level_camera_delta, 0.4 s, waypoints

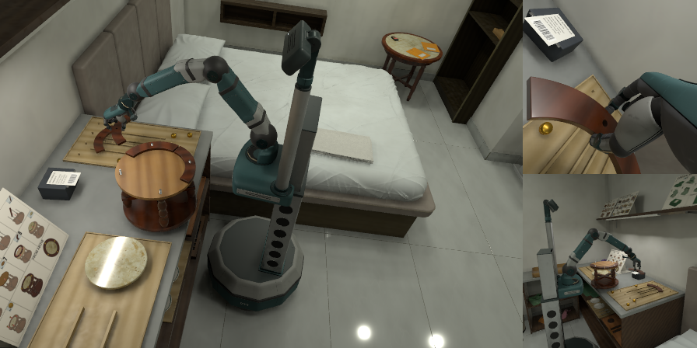R -524 1072 1283, -2 99 16, -100 -1 -6, 21, tips 16 22 124, 18 71 125, 6 45 63. Base. Camera 2048, 8 71 70, 99 -11 0

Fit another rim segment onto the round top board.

R545433432500489499485t503529491i502471490m500500500 B500500500
